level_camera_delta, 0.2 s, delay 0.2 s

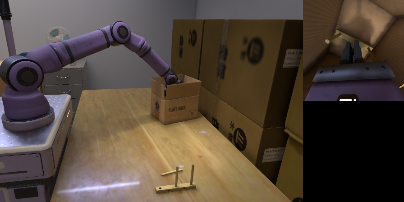R 151 497 1374, 17 94 31, 88 0 -47, 8. Camera 605, 1 34 94, 100 -2 0

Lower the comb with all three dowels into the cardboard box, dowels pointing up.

R500507499500500500492
